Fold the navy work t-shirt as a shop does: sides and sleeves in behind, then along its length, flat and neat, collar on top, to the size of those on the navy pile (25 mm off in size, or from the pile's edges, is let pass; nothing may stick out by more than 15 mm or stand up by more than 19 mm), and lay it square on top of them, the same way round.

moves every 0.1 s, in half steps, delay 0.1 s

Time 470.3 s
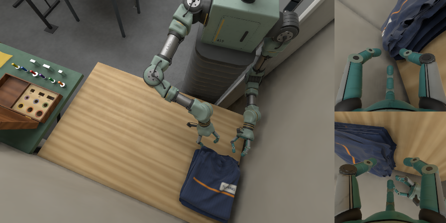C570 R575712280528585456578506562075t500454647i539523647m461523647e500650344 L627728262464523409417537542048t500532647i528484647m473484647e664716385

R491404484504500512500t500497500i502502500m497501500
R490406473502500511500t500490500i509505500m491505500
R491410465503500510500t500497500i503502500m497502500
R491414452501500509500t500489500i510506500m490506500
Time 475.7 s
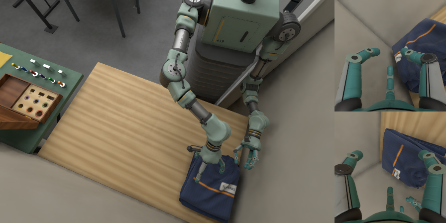C570 R563688245499581441563546562130t500429647i564537647m436537647e518628333 L615701247457517411413519546059t500538647i532481647m468481647e652713366

R555552566501476485500t500498501i497498501m503498501 L488536523514508509500t500502500i503499500m497499500
R550558558501476485500t500504502i493496502m508495502 L493534514514508507500t500509500i509495500m491495500
R544560549500476483500t500502500i495497500m504497500e476554515 L495530509514506507500t500515500i513493500m487492500
R539564541500476483500t500509499i492495499m508496499 L497528503516502503500t500520500i518490500m482490500
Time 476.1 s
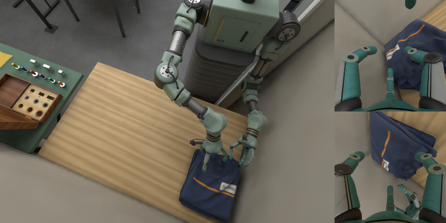C570 R573697255514580442557541571115t500432648i556533648m444532648e513636335 L613708250453522415415511551079t500548647i541477647m459477647e655713367

R531568534499478485500t500509499i493496499m506497499 L496526499516500501500e488496487
R527572526500482489500t500509499i492495499m508496499 L496522494517498500500
R523574519501488492500t500507500i496497500m503498500 L496522492519500500500m497498499
R519576513t500507500i496498500m504498500 L497518490516500501500t500501500
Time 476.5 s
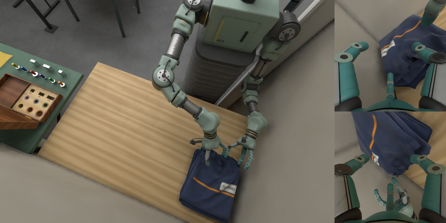C570 R578709259526579444552537577096t500443647i547527646m452528647e511646338 L612713249452530417414505551109t500562647i554469647m446469647e653712366

R516572508t500498500i496498500m503498500 L498516489515500501500
R511558506t500501500i490495499m509494499 L497510490511498500500
R507538505t500501500i499500500m501499500 L498504493508498501500
R501520503t500504500i498499500m503498500
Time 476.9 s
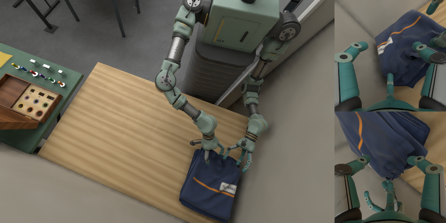C570 R580720260527579445552536578085t500444647i541524646m457524646e514654339 L612716247453536420414501551110t500563647i555469647m445469646e652711363

Ri505502501m497502501 L499498502502500501500
Rm498502500
hold
hold
Rm499500500
